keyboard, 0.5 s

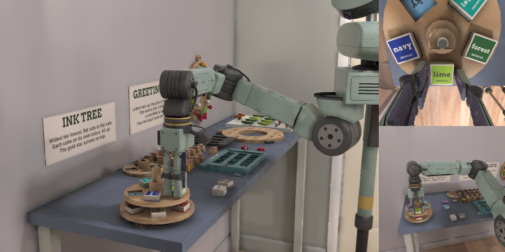R -29 364 1097, 0 100 0, 42 0 91, 42. Camera 450, 0 19 98, 100 0 0

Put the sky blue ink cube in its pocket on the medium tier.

> d8 r25 w12 q1
